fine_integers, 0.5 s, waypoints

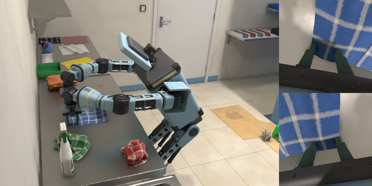R 661 -124 914, 0 -1 -100, 100 3 0, 46. L 665 108 914, 1 -6 -100, -100 -1 -1, 46. Base. Camera 737 1601 1887, -28 -84 -46, -95 30 3
66129,-12375,91372,21871,22467,-88,4632,66545,10758,91427,22022,-21855,728,4630,0,0,0

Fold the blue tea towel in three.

66135,-12368,90959,21881,22473,-197,4093,66538,10754,91015,22041,-21859,587,4015,-7,-22,0
